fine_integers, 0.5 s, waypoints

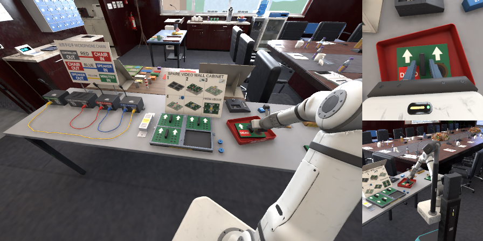R 666 109 848, 44 30 -84, 58 -82 1, 34. Base. Camera -9 196 1428, 58 39 -71, 56 -83 0
66633,10914,84781,-27349,-8736,-7969,3440,0,0,0

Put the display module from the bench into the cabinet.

67257,2876,89781,-27363,-8712,-7996,3440,-57,1,8
